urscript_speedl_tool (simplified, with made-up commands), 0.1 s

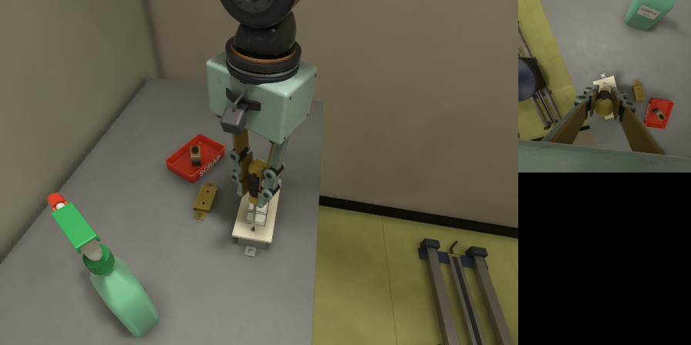R 14 425 350, 0 100 0, -83 0 56, 31. Base. Camera 631, 4 74 67, 100 -5 0

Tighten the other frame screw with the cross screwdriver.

speedl(in_tool([-0.002, -0.003, -0.031, -0.01, 0.01, -0.79]), a=5)
rq_move(255)
set_base([0.000, 0.000, 0.00])
